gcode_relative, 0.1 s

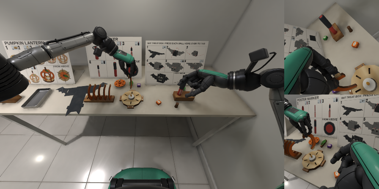R 422 -172 218, -12 75 -65, 99 17 1, 34, tips 15 13 124, 15 81 125, 7 43 74, -10 40 66, -22 39 59. L 589 72 169, 0 -7 -100, 0 100 -7, 0, tips 15 -39 124, 25 -52 126, 5 -53 125, -10 -41 59, -20 -38 54. Base. Head 0 40. Camera 142 0 487, 68 0 -74, 0 -100 0

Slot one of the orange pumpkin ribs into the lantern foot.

T1 G91 G1 X0.0 Y0.0 Z0.0 A0.0 B0.0 C0.0 S34.1
T2 G91 G1 X0.1 Y0.1 Z-10.1
